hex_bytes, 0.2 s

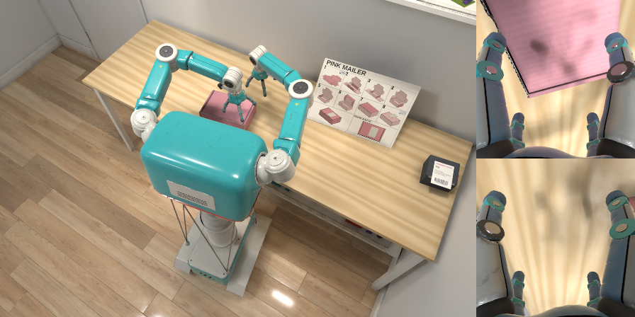R 54 1191 1192, 7 97 24, -98 11 -16, 126, tips 0 -73 123, 73 0 123, 0 73 123, -72 0 123. L -56 1193 1037, 8 99 12, -17 -10 98, 126, tips 0 72 123, 73 0 123, 0 -73 123, -73 0 123. Base. Camera 1322, -4 84 53, 100 5 0

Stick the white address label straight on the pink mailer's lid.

8067FC7FE80080080000680080080080080080080080080080080080080080080080080080000E80080080080080080080080080080080080081F847697
